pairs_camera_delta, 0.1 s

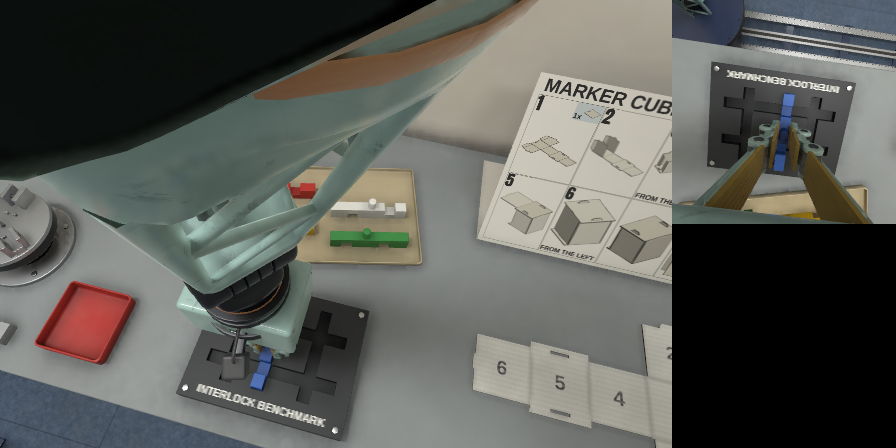R -100 177 628, -4 49 87, -97 -23 9, 17. Base. Camera 688, 3 -49 -87

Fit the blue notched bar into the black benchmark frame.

position x=+0 y=+1 z=+2 rotation rx=+0.1 ry=+0.0 rz=+0.0 grip=-17
